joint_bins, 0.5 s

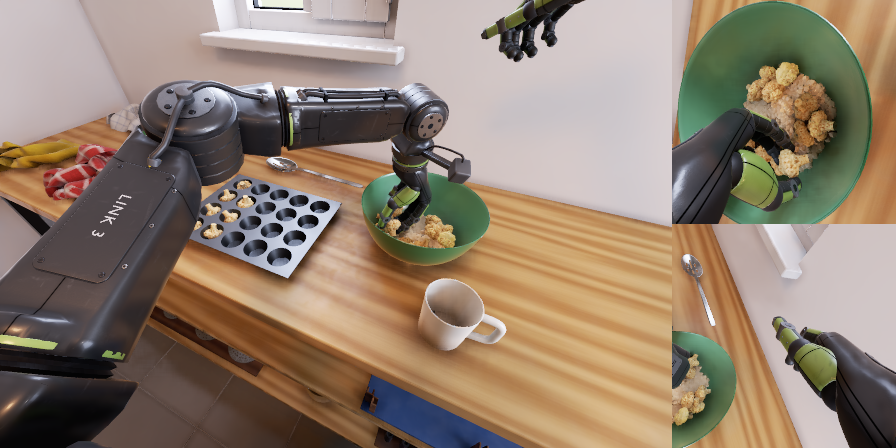R joints 122 17 -88 40 103 -84 -3, 622 -138 334, 0 -1 -100, 87 49 -1, 0, tips 64 96 80, 23 81 105, 5 84 111, -13 78 105, -32 69 91. L joints 107 8 -104 68 102 -79 8, 526 20 67, -24 44 -86, -61 63 49, 24, tips 15 -25 124, 25 -68 126, 6 -60 124, -10 -40 63, -22 -39 57. Torso joints 281. Base. Head 15 42. Camera 104 21 437, 72 19 -67, 26 -97 0

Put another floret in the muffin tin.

128 128 128 128 128 128 128 0 128 128 128 128 128 128 128 128 128 128 128 128 128 128 128 130 128 130 127 129 125 127 22 128 127 128 128 129 128 128 128 128 128 128 125 128 128 125 128 128 128 128 128 128
